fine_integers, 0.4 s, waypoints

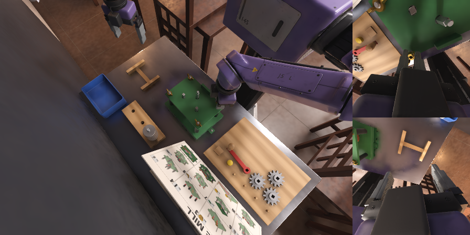R 497 -275 265, 0 0 -100, 55 -83 0, 94. L 371 106 151, 0 0 -100, -60 -80 0, 16. Base. Camera 633 249 736, -16 -32 -93, -80 59 -6
49687,-27482,26463,30080,9041,1,9400,37066,10559,15098,29765,-9952,-50,1646,0,0,0

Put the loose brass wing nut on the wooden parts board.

49649,-27495,26501,30087,9065,-11,9400,36493,15618,18286,29452,-10821,3,38,0,0,4
